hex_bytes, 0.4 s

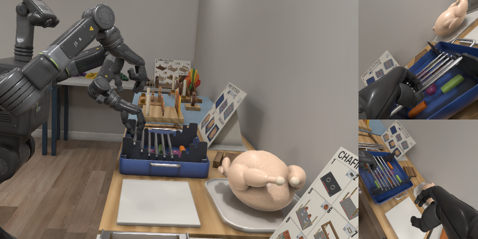R -140 167 1155, 0 100 0, 88 0 48, 32, tips 15 23 124, 23 71 125, 7 70 126, -10 40 66, -21 39 60. L -142 383 1485, 28 96 6, -96 28 -1, 7, tips 16 -35 124, 21 -57 125, 4 -57 125, -13 -55 121, -28 -54 109. Base. Camera 1349, 2 21 98, 100 -8 0

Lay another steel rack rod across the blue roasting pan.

800800800800800800AA18008008008008008008008008008008008008008008007FE80B7FE7F87F5804DDE8038858228067AB8127FF7C38097FB7C78037FF7E47FF800800800
